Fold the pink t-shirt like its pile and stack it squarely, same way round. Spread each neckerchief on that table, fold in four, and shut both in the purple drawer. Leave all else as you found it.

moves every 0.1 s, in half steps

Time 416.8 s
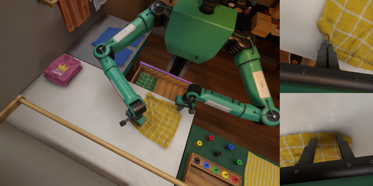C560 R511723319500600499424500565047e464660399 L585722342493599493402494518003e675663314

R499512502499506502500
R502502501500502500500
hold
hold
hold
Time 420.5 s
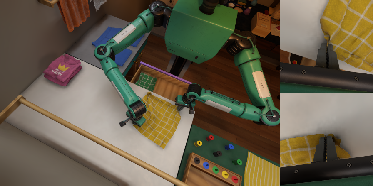C560 R511726319499600499426500567003e464661399 L585722342493599493402494518003e675663314

R501506503500500500495
hold
R501504503
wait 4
R497492501500498500500
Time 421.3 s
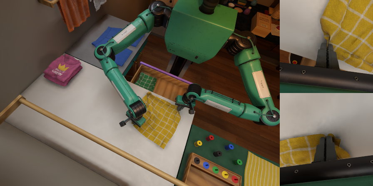C560 R511726319499600500426500567002e464661399 L585722342493599493402494518003e675663314

R496486498498496499500
R494480494498494499500
R493478492497492501500
R491482486496490503500
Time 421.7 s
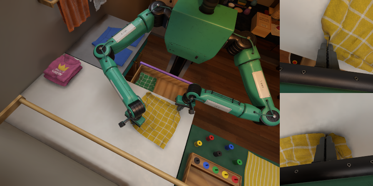C560 R509722318500600498423501564002e464659399 L585722342493599493402494518003e675663314

R489488483496488503500
R485492476496486503500
R482494470494482503500
R484496471494482503500
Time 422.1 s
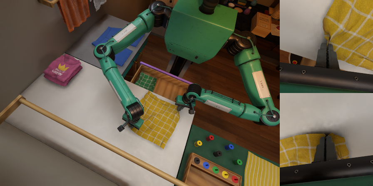C560 R506721311498600494415501553002e465657397 L585722342493599493402494518003e675663314

R488498476495484504500
R490504481496488503500
R491512486499492502500
R494516490499494502500
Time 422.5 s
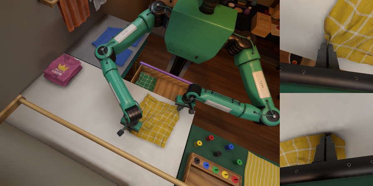C560 R504723307497600493411500546002e466657395 L585722342492599493402494518003e675663314

R497516494499494502500
hold
R497502501
hold
hold
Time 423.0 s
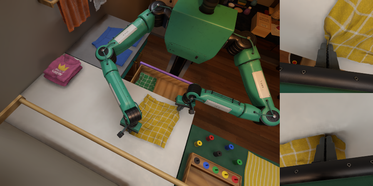C560 R503725306497600493410500544002e467658395 L585722342492599493402494518003e675663314

R497498505500500500538 L504498500500500500538
R494498508 L509498500
R493498510 L511498501
R493498510 L513498500
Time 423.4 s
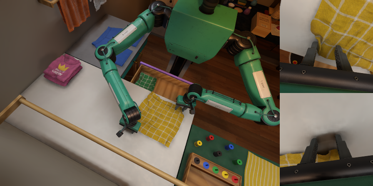C560 R502725307497600493410500544040e466658396 L586722342492599493402494518041e677663314

R492498511 L515500501
R492498511 L515498501
R493494510 L520496501
R493490510 L521494502
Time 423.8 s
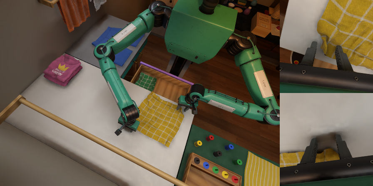C560 R500724309497600493410500544040e464658398 L590722342492599493402494518041e681662315

R498482512500502500500 L518492505
R506474519501506498500 L512488504501496498500
R516458534501512498500 L508482502502490496500
R525444547504518497500 L505478503503486495500
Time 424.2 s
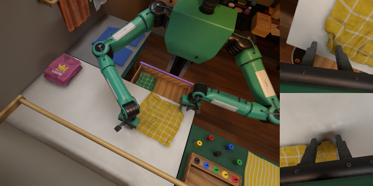C560 R501720312497600493412500547040e461656400 L593720342493600493401494516041e683661315

R530450554504522497500 L504478505505482496500
R532468560504524497500 L504478505505478496500
R533484561502526496500 L504480502503478495500
R535494562502526496500 L501484503504480497500
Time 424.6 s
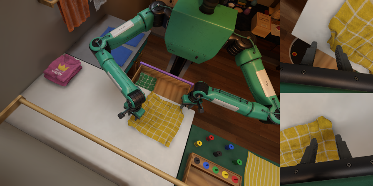C560 R508711326498600495423501563040e457654405 L594715343498600496400498500041e682660315

R536500560504524497500 L497486501503482499500
R538498561504524497500 L497488501503484499500
R540498562504524497500 L495488502503484499500
R539500564503526499500 L494488503503482499500
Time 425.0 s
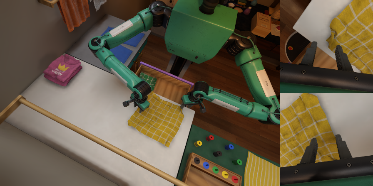C560 R516711339499600498436501577040e455657410 L593712343499600498401499486041e681660314

R539500564501526498500e495508513 L493490501501484498500e487494495
R542500566501526498500 L491492500501484498500
R542500566504526497500 L490492502503484499500
R540500565504526497500 L490492502503484499500
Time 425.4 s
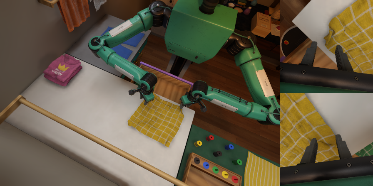C560 R524711351499600498450501587040e455659413 L591711343500600499403500475041e678659313

R541498563503526499500 L489494499500486500500
R540500557501524498500 L488496501500486500500
R526498536500514500500 L493496501
hold
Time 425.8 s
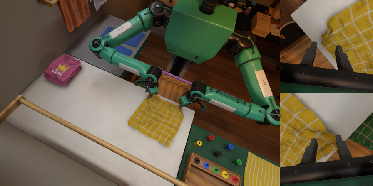C560 R532711364500600499467501594040e455663414 L589710342500600500406500465041e676660313

hold
hold
R511506508501500498503 L502510501500500500503
R526514516 L504520500
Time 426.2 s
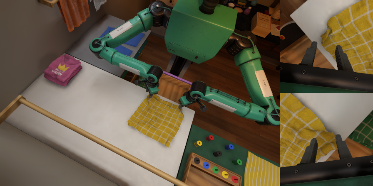C560 R534711365500600500467500595041e455663414 L589711342500600500406500465043e676660313

R531520519 L507526499
R532524517 L505528498499498502500
R526526514 L504528500
R520528513e511514492 L502528501
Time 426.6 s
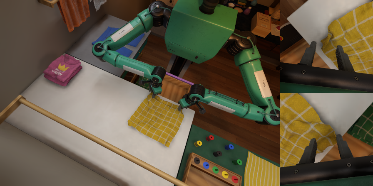C560 R539716368501600500467500594043e459668412 L590716341500600500407500464044e678663315

R515530510 L501526503
R511528506 L501524503
R507526504 L501520503
R504522505 L499516502
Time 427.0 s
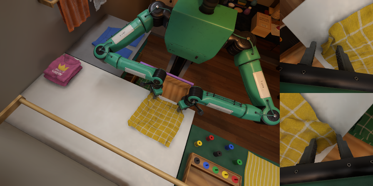C560 R542723369501600500467500594043e460671412 L590722342500600500407500464044e679666316

R501512503 L499508502
hold
hold
R501500503500500500497
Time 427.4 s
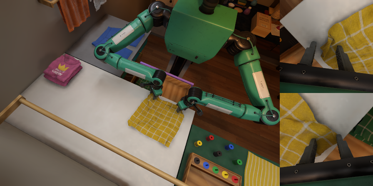C560 R543725369501600500467500594043e460672412 L590724342500600500407500464044e679667316

L499500502
R502502501 L499502502
R500504500 L501504503
L502502501
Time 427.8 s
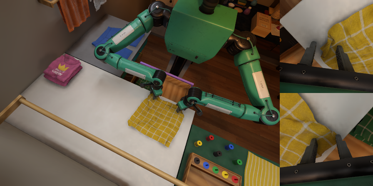C560 R543725369501600500467500594040e460672412 L590724342500600500407500464044e679667316

hold
R500504500500500500503 L500500500
hold
hold
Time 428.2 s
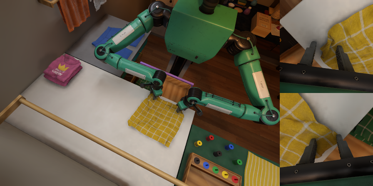C560 R543725369500600501467499594043e460672412 L590724341500600500407500464044e679667316

R501504503500500500497
hold
hold
R500504500498500499490 L499500502500500500488
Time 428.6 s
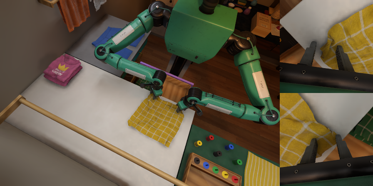C560 R543725369500600501467499594032e461672412 L590724342500600500407500464042e679667316

R501504498 L497500501
R503502495 L494500499
hold
hold
